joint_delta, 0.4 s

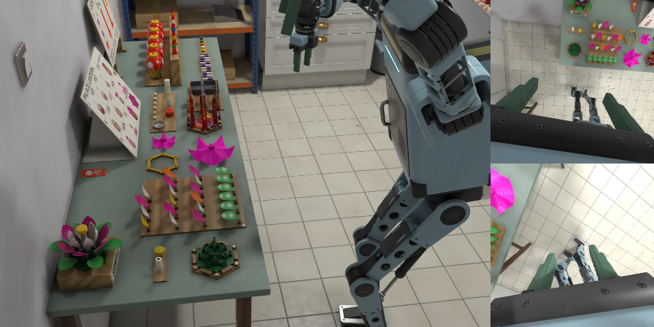R joints 128 77 -108 131 -83 91 -90, 329 -342 305, 1 0 -100, -60 -80 -1, 55. L joints -17 147 70 61 122 -115 28, 436 301 711, 22 0 -98, 0 -100 0, 110. Torso joints 493. Base. Camera 505 1316 1084, 1 -81 -59, -100 -1 0

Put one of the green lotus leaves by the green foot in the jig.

R500496500500501500503500 L499498500499499500497500 B560515584
